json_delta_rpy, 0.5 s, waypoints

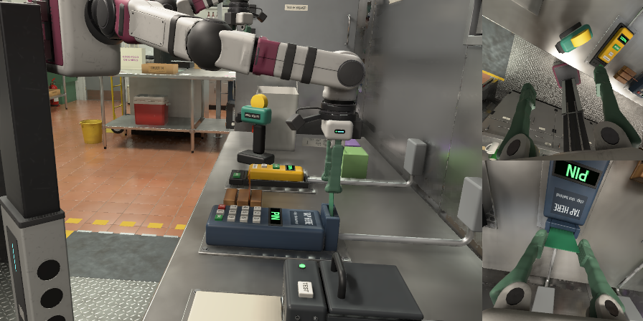R 283 -637 141, 0 0 -100, 72 70 0, 53. L 523 -64 354, 0 0 -100, 0 -100 0, 100. Camera -361 -1099 397, 64 72 -28, 76 -65 3

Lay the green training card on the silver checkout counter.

{"right": {"position": {"x": 44.4, "y": 52.9, "z": 28.4}, "rotation": {"roll": -8.5, "pitch": -13.5, "yaw": 20.7}, "grip": 0.51}, "left": {"position": {"x": 0.3, "y": 0.7, "z": 0.8}}}
